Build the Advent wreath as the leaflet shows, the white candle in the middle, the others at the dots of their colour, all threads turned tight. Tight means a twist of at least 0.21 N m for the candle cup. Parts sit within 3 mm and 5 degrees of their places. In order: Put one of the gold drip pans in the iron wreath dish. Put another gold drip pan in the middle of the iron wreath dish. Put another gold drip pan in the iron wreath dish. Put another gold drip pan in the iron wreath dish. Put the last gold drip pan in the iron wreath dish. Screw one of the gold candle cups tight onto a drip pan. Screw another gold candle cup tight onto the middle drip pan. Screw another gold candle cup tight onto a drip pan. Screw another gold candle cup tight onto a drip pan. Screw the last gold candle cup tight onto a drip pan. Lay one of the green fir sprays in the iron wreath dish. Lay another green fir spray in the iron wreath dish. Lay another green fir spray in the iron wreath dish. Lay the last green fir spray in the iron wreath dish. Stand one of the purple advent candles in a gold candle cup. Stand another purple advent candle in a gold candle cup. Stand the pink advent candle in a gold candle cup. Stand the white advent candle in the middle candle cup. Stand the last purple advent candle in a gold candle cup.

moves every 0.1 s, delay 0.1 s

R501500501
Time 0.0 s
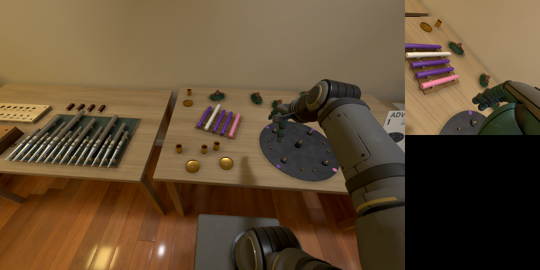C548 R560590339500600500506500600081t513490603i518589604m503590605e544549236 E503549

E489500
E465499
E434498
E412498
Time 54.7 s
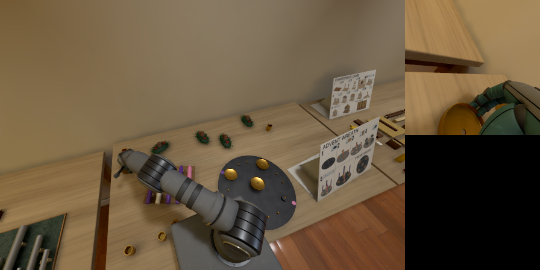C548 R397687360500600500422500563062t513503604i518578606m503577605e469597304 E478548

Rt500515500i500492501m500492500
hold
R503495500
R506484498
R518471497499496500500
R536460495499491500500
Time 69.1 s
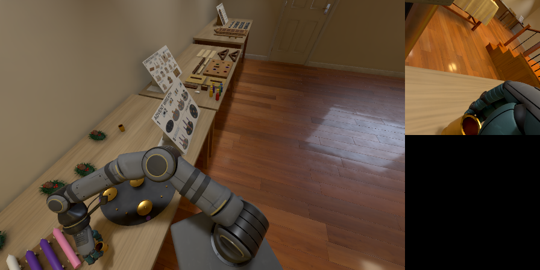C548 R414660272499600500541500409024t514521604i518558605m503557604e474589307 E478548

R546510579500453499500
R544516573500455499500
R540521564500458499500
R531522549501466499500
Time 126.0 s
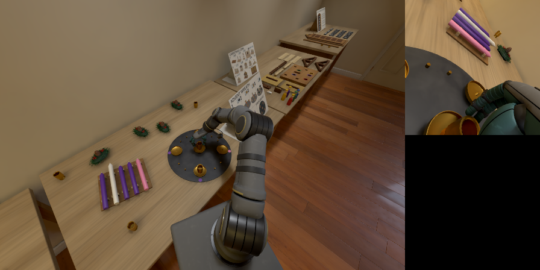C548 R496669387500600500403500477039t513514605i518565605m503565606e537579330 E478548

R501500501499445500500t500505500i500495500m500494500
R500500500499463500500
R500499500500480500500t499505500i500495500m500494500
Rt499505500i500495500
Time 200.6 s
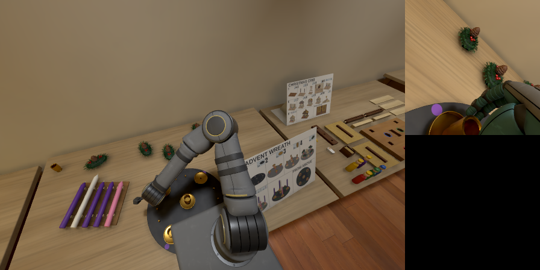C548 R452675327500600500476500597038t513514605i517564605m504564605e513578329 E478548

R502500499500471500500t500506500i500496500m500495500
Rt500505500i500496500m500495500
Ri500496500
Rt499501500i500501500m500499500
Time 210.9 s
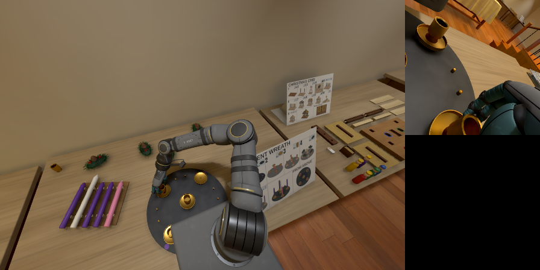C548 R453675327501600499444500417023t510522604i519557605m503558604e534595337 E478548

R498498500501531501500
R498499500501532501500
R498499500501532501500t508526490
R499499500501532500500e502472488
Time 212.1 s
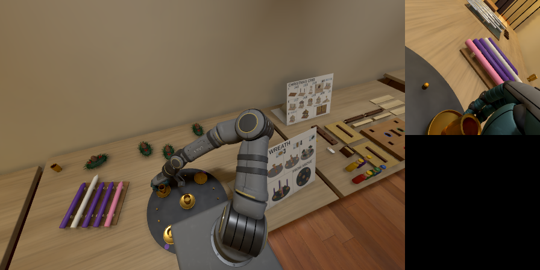C548 R453675327500600499402500479022t506522603i519557605m503557604e537578329 E478548

hold
hold
R500499499501498500500t509514496i499492498m500498499
R500499499500497500500t499500500i500499500m500500499
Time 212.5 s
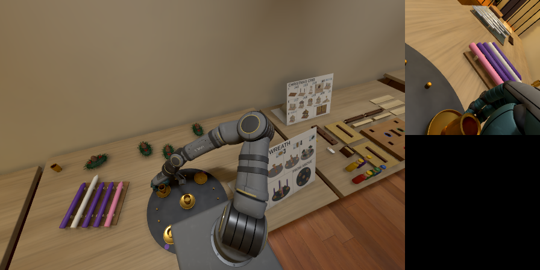C548 R453675327500600499404499473023t508522604i518558605m503557604e539581330 E478548

R500499499500496500500t500499500i500501500m500501500
R500499500501495500500t500499500i500502500m500502500
Rt501499500i500503500m500503500
Rt501498500i500503500m500503500
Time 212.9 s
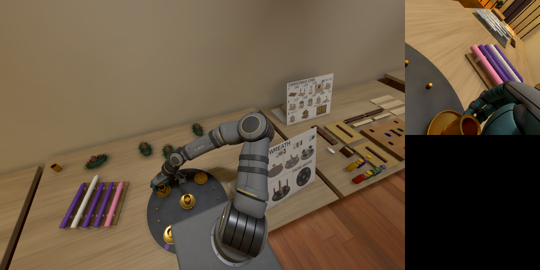C548 R453675327500600499405499470027t506519604i519559605m503558604e540582331 E478548

Rt504492500i500507500m500507501
Rt505492500i499505500m500505501
Rt504495500i499503500
Rt503499500m500502500
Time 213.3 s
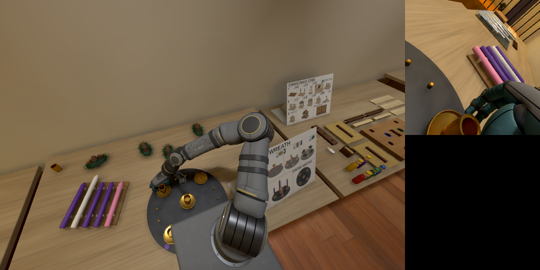C548 R453675327500600499405500468038t510514604i519565605m503564605e540582331 E478548

R500495500
R500485500
R493477501500502500500t501497500i500504500m500504500
R480475503500505500500
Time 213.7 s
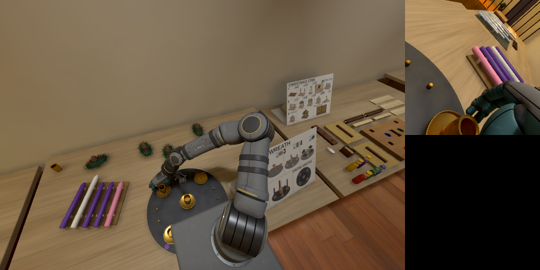C548 R453673327500600499405500468041t512512604i518565605m503566605e540582330 E478548

R471480505500507499500
R468487506500507500500
R475493506500506500500
hold
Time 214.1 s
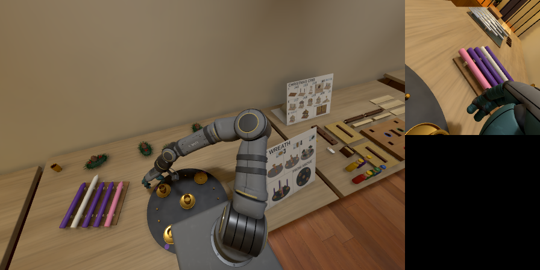C548 R446667328501600499404500473047t513510604i518569605m503569605e535577329 E478548

hold
hold
hold
hold
B501505500
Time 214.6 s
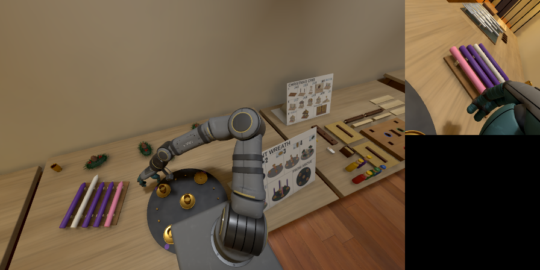C548 R442666329500600499403500476047t513510604i518569605m503569605e532576329 E478548

B504514499
B507526498
B509536497
R498500500 B511545496
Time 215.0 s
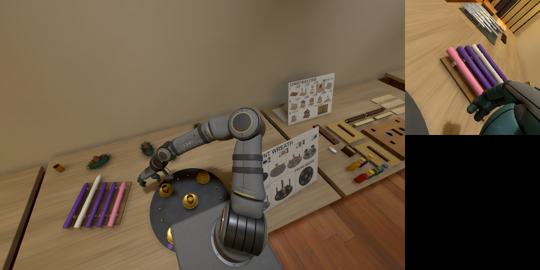C548 R442666329500600499403500476047t513510604i518569605m503569605e531576329 E478548

B514552496
B516558496
B517563495
B517567494
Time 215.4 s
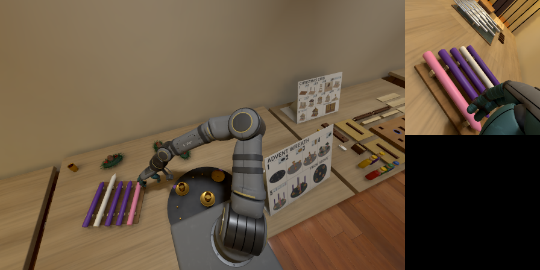C548 R442666329500600499403500476047t513510604i518569605m503569605e531576329 E478548

B517568494
B518568495
B517566495
R500500501 B516562495
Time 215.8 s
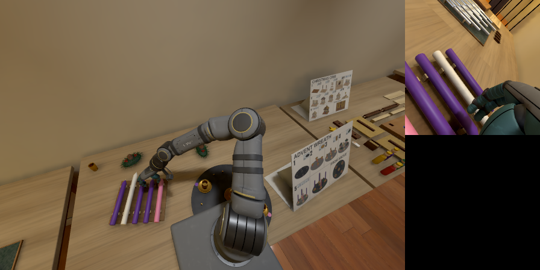C548 R442666329500600500403500476047t513510604i518569605m503569605e532576329 E478548

B514555495
B513548496
B511540497
B508531498
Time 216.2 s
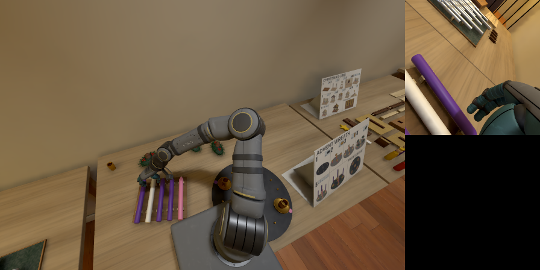C548 R442666329500600500403500476047t513510604i518569605m503569605e532576329 E478548

B505521499
B502510499
hold
hold
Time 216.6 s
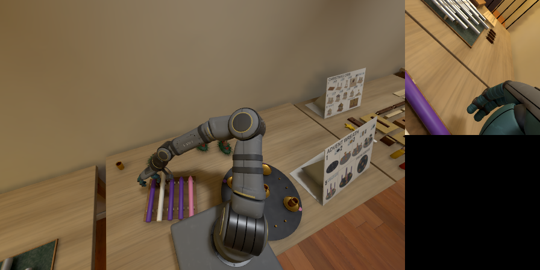C548 R442666329500600500403500476047t513510604i518569605m503569605e533576329 E478548

hold
hold
R490499504500502500500
R478499510500505500500
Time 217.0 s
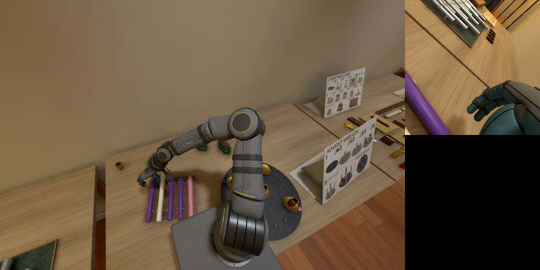C548 R442666329500600499403500476047t513510604i518569605m503569605e532576329 E478548

R461500519500509500500
R448501527500512500500
R438502536500514500500
R433502542501515501500
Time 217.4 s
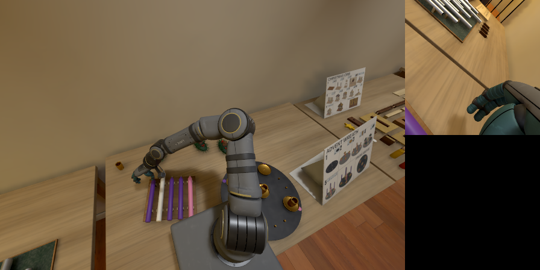C548 R432666334501600499401500484047t513510604i518569605m503569605e523577330 E478548

R431503546501515501500
R431503547501514501500
R434504545501513501500
R438505541501511501500
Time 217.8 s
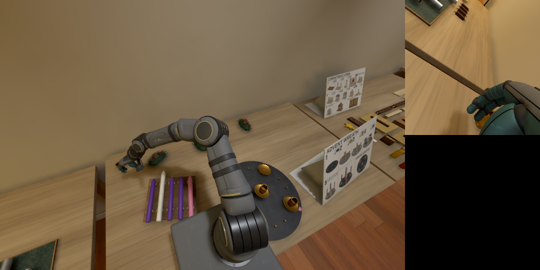C548 R411667347500600499400500499047t513510604i518569605m503569605e505586330 E478548

R446505533502509501500
R457506525502507500500
R469506517
R479506510501503500500
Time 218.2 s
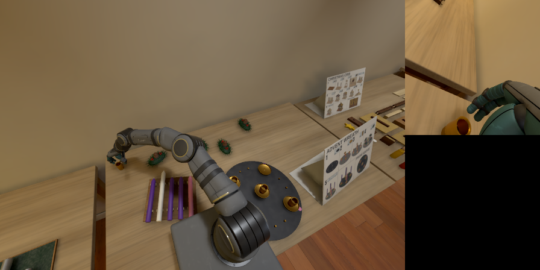C548 R393669359500600499400500510047t513510604i518569605m503569605e487601326 E478548

hold
R495503502
hold
R500500501
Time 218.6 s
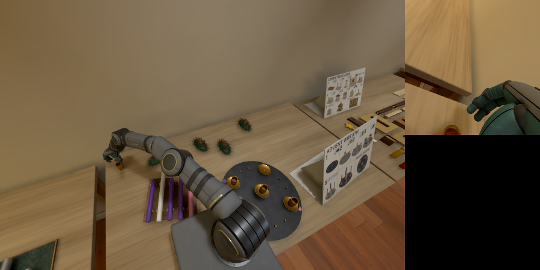C548 R388671361500600500401500512047t513510604i518569605m503569605e480610320 E478548

hold
hold
hold
R502506500
R502514500
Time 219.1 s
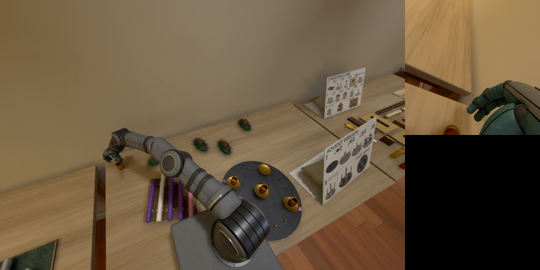C548 R387671361500600500401500512047t513510604i518569605m503569605e479611320 E478548

R502521501
R502523501t500504500i500497500m501498500
R501522500t500509500i500491500m501492500
R501519500t500513500i500488500m500489500
